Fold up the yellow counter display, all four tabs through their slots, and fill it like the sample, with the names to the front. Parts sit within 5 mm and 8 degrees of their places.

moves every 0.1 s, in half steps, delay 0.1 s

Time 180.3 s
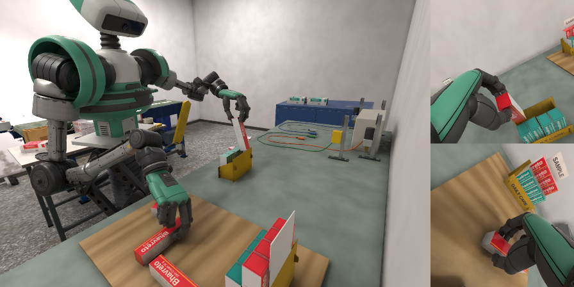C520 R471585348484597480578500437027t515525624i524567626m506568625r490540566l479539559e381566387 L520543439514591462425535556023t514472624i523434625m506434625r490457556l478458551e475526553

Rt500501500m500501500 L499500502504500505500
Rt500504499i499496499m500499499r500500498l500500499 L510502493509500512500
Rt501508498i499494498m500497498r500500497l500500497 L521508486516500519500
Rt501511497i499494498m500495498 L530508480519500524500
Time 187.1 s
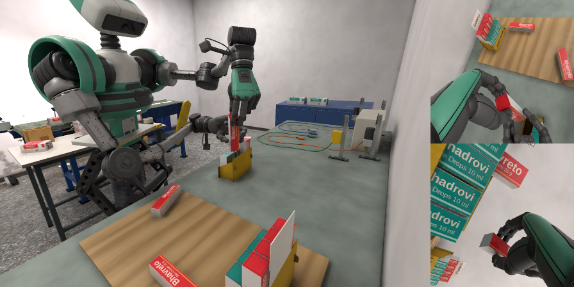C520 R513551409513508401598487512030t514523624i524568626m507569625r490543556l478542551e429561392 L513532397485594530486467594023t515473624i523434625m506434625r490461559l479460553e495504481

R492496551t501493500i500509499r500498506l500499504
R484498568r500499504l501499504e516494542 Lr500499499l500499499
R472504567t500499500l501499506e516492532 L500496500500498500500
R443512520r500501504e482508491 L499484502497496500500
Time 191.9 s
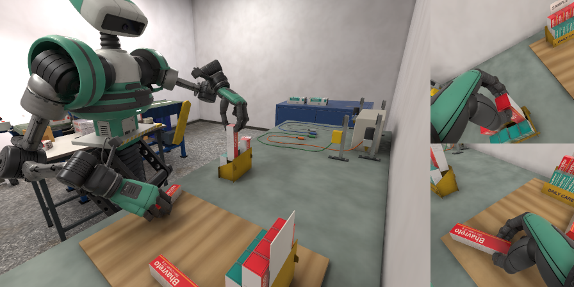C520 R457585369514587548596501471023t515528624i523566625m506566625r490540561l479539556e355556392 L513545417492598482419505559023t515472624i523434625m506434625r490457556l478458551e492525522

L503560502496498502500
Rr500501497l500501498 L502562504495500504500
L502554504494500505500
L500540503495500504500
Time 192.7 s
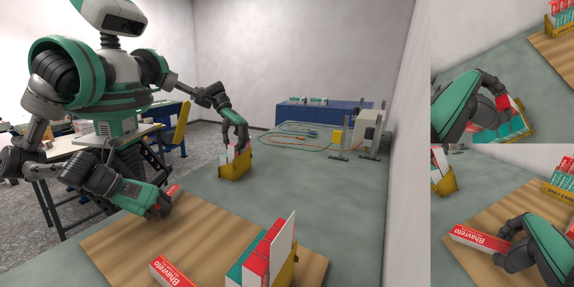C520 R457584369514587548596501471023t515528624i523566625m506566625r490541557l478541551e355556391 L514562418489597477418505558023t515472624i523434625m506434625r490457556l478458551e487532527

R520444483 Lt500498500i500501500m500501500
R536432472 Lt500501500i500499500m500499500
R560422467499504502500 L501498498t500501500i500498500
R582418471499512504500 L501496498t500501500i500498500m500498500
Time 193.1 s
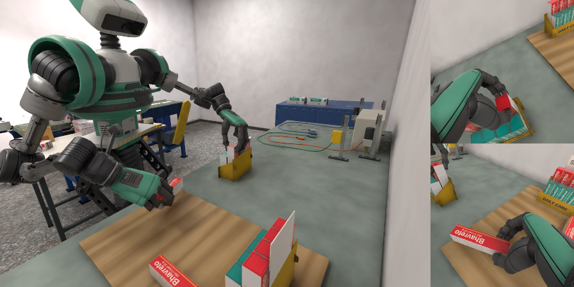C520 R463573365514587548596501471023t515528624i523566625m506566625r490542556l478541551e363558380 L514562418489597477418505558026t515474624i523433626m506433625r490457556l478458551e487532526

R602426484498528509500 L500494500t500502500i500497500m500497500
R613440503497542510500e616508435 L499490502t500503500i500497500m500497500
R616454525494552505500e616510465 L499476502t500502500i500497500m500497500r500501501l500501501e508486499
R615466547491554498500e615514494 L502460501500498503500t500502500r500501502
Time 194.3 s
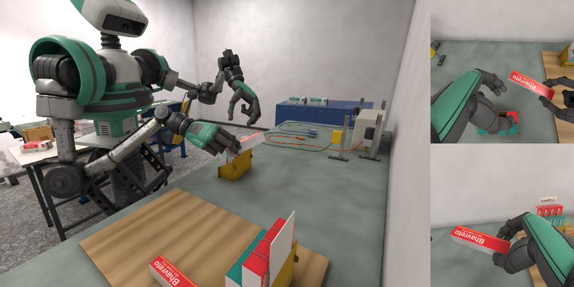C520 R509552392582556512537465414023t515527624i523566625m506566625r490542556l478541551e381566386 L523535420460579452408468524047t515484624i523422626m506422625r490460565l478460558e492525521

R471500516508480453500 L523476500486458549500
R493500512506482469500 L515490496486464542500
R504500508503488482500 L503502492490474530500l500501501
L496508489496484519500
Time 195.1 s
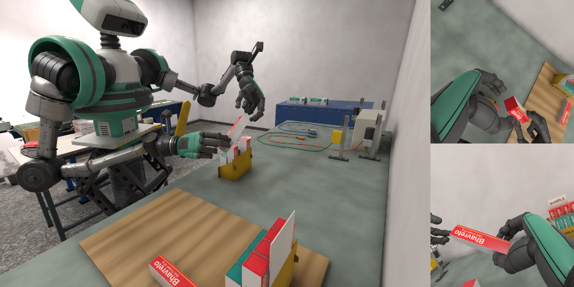C520 R505551396593528526536457417023t515527624i523566625m506566625r490542556l478541551e370563389 L525531417454554430424435500047t515484624i523422626m506422625r490460566l478461560e491528517

L496514492496500505500
L490526483497500508500
L488530476497500508500
L488526476t500497500i500503500m500503500
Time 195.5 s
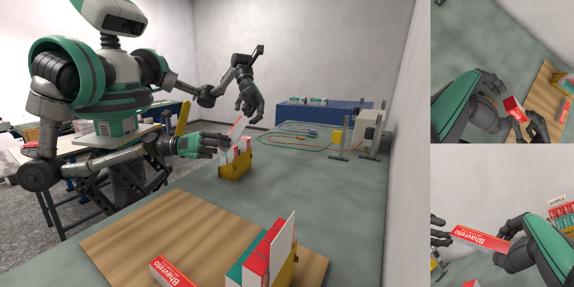C520 R505551396593528526536457417023t515527624i523566625m506566625r490542556l478541551e370563389 L524534415452551429426433501047t515484624i523422626m506422625r490460566l478461560e490530516

L487520480t500492500i500509500m500508500
L489512484t500488500i500512500m500512500
Rt499509498m501495499r500501500 Lt500498500i500502500m500502500
Lt501495499i500502499m500502499r500500499l500499499
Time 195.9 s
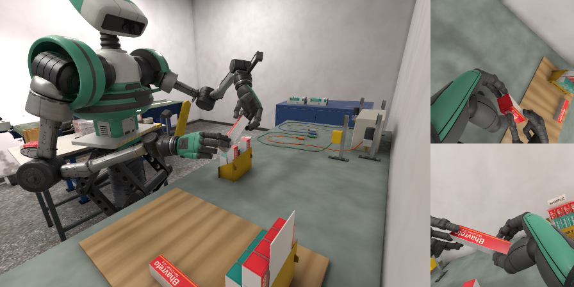C520 R505551396593528526536457417023t514527624i523566625m506566625r490542556l478541551e370563389 L522538411452550428427432502030t515476624i524431626m506431625r490460566l478461560e490532514

L500500500t500499500i500503500m500503500r500500501
Lt500497500i500505500r500500501
Lt500497500i500504500m500504500l501500501
Rt502509498m499495498 Lt500499500i500501500m500500499
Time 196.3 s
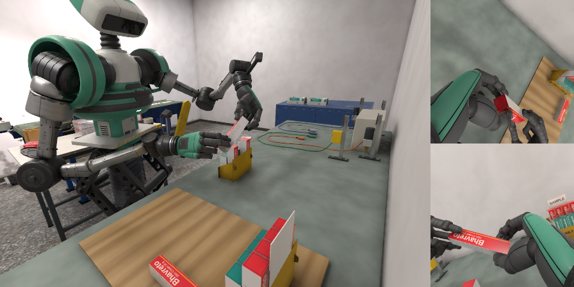C520 R505551396593528526536457417023t513527624i523566625m507566625r490543556l478541551e370563389 L522538411452551428427432502026t515475624i524434626m506433625r490460567l478460559e490532514

Lt501494499i500502499m500501499r500500498l500500499
Rt502507498i500497499m500496498 Lt501490498i499504499m500503499r500500497l500500497
Rt500502500i500499500m500499500 Lt501489498m500504499
R498498499t499500500i500501500m501501500 Lt501489498i499506499m500506499r500500497l501499497
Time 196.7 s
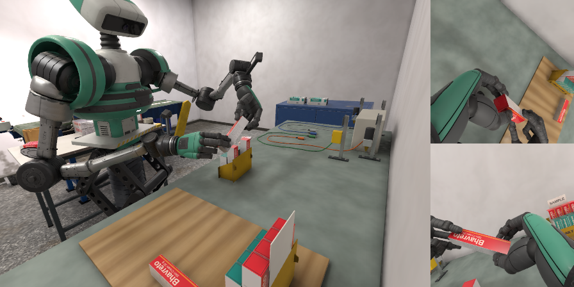C520 R505551396593528526536457417024t514527624i523566625m507566625r490543556l478541551e370563389 L522538411452550428427432502024t515473624i523434625m506433625r490460565l479460558e490532514

R496498499t499499500i500502500m500502500 Li500507498r500500497
R494498498t500499500i500502500m500502500 Lr500500497l501499498
R490496497t500498500i500503500m500502500 Lr500500497l500500498
R481494496t500494500i500506500m500506500r500499501l500499501
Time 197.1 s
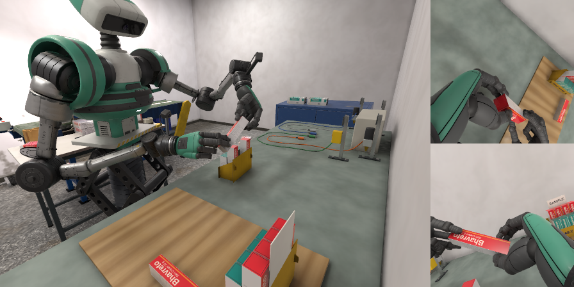C520 R504550396593528526536457417028t513525624i524568625m507568625r490543556l478541551e369563389 L522538411452550428427432502023t515473624i524435625m507435625r490460561l479459555e490532514

R464490491t501491500i500509500m500510500r500498504l501498503 Li499505499r500500497l500500498
R457486480t502492500i500508500r500499503l501498505e456476482 L500498503
R470488453r500499507e469476462 L506488509501502496500t501490497i499504499r500499498l500499498
R495492424498500503500e493478432 L512476517502508491500t500491498m499504499r500499498
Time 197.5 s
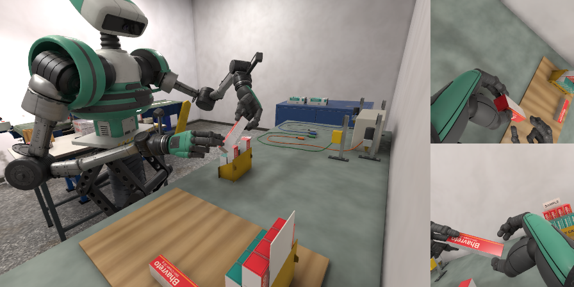C520 R497548393593528526536457417045t514517624i524577625m507578625r490541560l479539554e362559385 L522538411452551428426432502023t515473625i524435625m507435625r490460558l479459553e490531515

R523494400487502518500r500499505l500501503e528468376 L515462524507518480500
R540494387476506535500r500500502l500500503e555444334 L512454527512528467500r499499499l500499499
R532496381467506550500r500500502e560404317 L507448528516538455500t501490497m500505498
R513498382462504561500e551366333 L501448528517544448500r499499499e517450518
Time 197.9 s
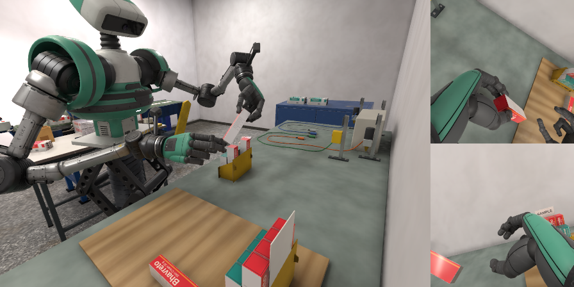C520 R502548372587545520541454421047t515516624i524578625m507579625r490540565l478539558e370547355 L524530416452563439417446510023t515473624i524435625m506434625r490459557l478458551e493524517

R490500397458498569500l500500501e538332356 L494452531519548444500r500498499
R469500414456492575500e530316390 L490454530519548442500t501489498i499505499
R450504440460486577500e516356435 L487468528520548443500
R439506462464478578500e509412472 L488480526519548444500
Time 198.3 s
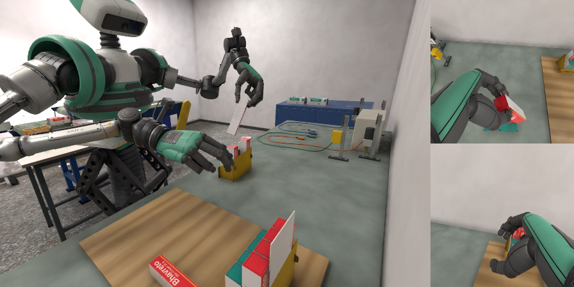C520 R497549351555584503565459436048t515516624i524578625m507579625r490540566l478539559e375515333 L524522423466587463409479535023t515473624i523435625m506435625r490457556l478458551e495516521

R431512476471470578500 L486502522517544450500t501489497
R431514478478462576500 L488520519513534460500
R442520471488452573500 L492536511508520476500t501490498
R461520458496444569500 L498538506503508492500t501491498
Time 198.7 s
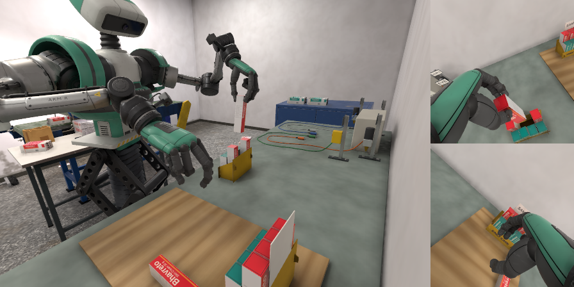C520 R482552345506599491591491460048t515516624i524578625m507579625r490540566l478539559e377506330 L522524428489597480419503558023t515473624i523435625m506435625r490457556l478458551e494516527

R481522446505434556500 L502526501t501490497
R494524435514426545500
R498526433521422526500
R499526434526420509500 Lt501489497
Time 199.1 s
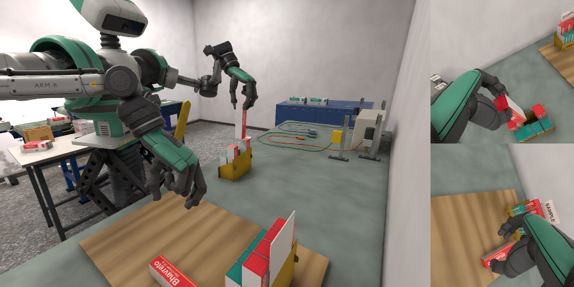C520 R477557333472595489596529507048t515516624i524578625m507579625r490540566l478539559e385493328 L523528428490598481420503559023t515473624i523435625m506435625r490457556l478458551e493518528

R496528439527420490500 L497498500
R498526443526424475500
R496528452522434467500
R497528460516446465500
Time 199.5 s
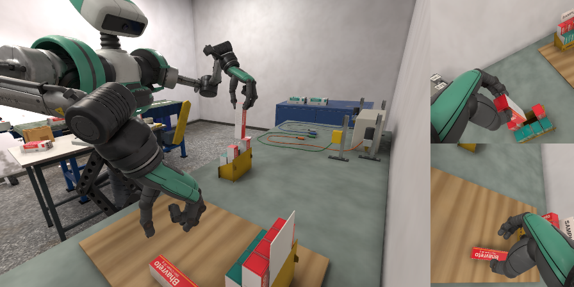C520 R477563321485599495579515560048t515516624i524578625m507579625r490540566l478539559e390489327 L522528428490598481420503559023t515473624i523435625m506435625r490457556l478458551e493518528

R499530472509466474500
R500534480504484488500
R503524490501496496500
hold
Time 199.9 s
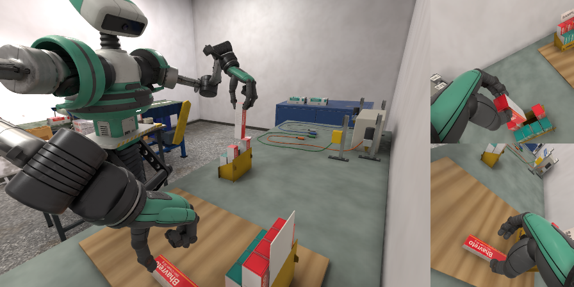C520 R477570316499600500565500576048t515516624i524578625m507579625r490540566l478539559e395490327 L522528428490598481420503559023t515473624i523435625m506435625r490457556l478458551e493518528

hold
hold
R497500500
hold
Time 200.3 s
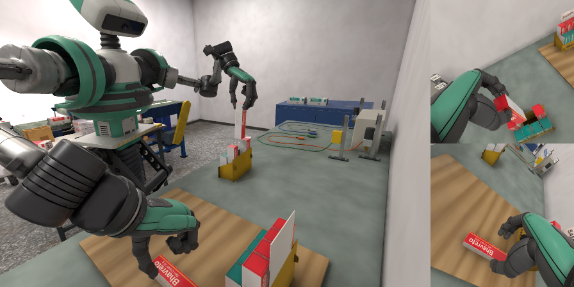C520 R478570316500600500566500575048t515516624i524578625m507579625r490540566l478539559e395490327 L522528428490598481420503559023t515473624i523435625m506435625r490457556l478458551e493518528

R499506502 L500502497502500497500
R502518504 L497506490504496491500
R502532504 L492514491505494484500
R502544504 L483524502496496479500
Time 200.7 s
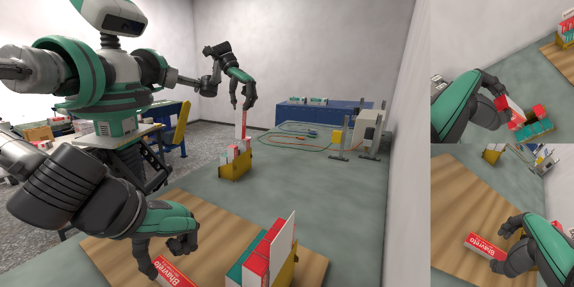C520 R478573316500600500566500576048t515516624i524578625m507579625r490540566l478539559e396490327 L522529427494598483419505558023t515473624i523435625m506435625r490457556l478458551e493518527

R502548504500498500500 L478536513487500478500
R504542505 L474540521484500478500
R502532504t500504500i500496500m499495500 L473538522484500478500
R500524500t500510500i500490500m499490500 L472538521484500478500
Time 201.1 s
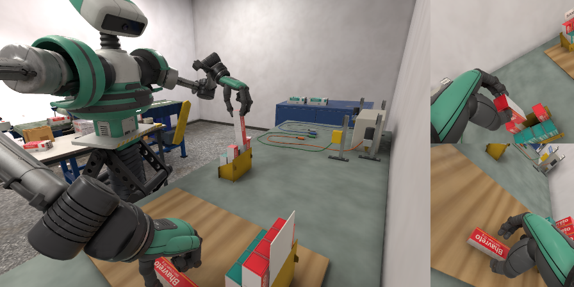C520 R478582317500600500565500576047t515516624i524578625m507579625r490540566l478539559e401491327 L518536430510596475420523556023t515473624i523435625m506435625r490457556l478458551e487524538

R498516499t500512500i500489500m500488500 L475536516486500482500
Rt500501500i500500501m500499500l501500500 L486528509492500491500
Rt501505499i500498500m500498499r500500499l501500499 L496518502
Rt500501500i500496500m500496500l501500500 L499508502
